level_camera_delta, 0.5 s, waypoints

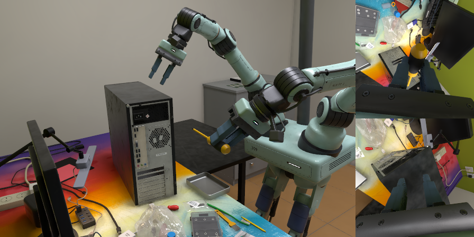R -78 157 998, -52 84 -14, -84 -54 -9, 34. L 96 281 695, -72 67 19, -69 -66 -30, 26. Camera 618, -1 29 96, 100 4 0

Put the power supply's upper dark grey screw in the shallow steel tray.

R475560414534514551500 L500500501500500500474
